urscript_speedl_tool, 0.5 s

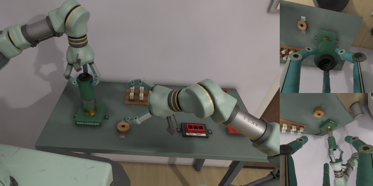R 10 435 463, -65 57 51, -76 -56 -34, 110, tips 0 -63 147, 55 31 147, -54 31 147. L -186 445 588, 0 100 0, -79 0 -61, 52, tips 0 34 146, 30 -17 146, -29 -17 146. Camera 641, 3 64 76, 100 -4 0

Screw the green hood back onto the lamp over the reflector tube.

speedl(in_tool([0.000, -0.001, 0.000, 0.00, 0.00, 0.00]), a=5) # right
rq_move(58) # right
set_thumb([0.000, 0.000, 0.000]) # right
set_index([0.000, 0.000, 0.000]) # right
set_middle([0.000, 0.000, 0.000]) # right
speedl(in_tool([0.000, 0.000, 0.086, 0.00, 0.00, 0.00]), a=5) # left
rq_move(189) # left
set_thumb([0.000, 0.000, 0.000]) # left
set_index([0.000, 0.000, 0.000]) # left
set_middle([0.000, 0.000, 0.000]) # left
